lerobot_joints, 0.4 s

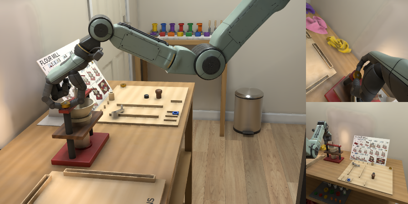R joints -61 37 81 -1 -80 2, 421 634 189, 0 0 -100, 52 85 0, 10, tips 22 36 128, 28 75 131, 8 54 76, -14 52 67. Torso joints 741. Base. Camera -524 1048 582, 73 -58 -36, -63 -78 -3
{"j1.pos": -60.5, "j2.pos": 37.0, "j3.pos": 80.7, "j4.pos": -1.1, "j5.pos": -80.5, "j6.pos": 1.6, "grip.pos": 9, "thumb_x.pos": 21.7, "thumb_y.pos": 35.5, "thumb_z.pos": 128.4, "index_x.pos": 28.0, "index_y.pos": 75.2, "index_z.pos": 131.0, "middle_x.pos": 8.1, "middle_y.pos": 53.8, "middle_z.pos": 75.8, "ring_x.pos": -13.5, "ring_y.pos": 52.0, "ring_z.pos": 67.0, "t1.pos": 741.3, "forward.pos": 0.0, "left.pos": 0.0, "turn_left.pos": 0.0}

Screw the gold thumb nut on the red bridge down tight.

{"j1.pos": -60.6, "j2.pos": 37.1, "j3.pos": 80.6, "j4.pos": -1.2, "j5.pos": -80.7, "j6.pos": 1.6, "grip.pos": 10, "thumb_x.pos": 21.7, "thumb_y.pos": 34.4, "thumb_z.pos": 128.5, "index_x.pos": 28.2, "index_y.pos": 76.6, "index_z.pos": 131.2, "middle_x.pos": 8.0, "middle_y.pos": 53.7, "middle_z.pos": 76.1, "ring_x.pos": -13.5, "ring_y.pos": 51.3, "ring_z.pos": 67.5, "t1.pos": 741.3, "forward.pos": -0.1, "left.pos": 0.0, "turn_left.pos": 0.0}
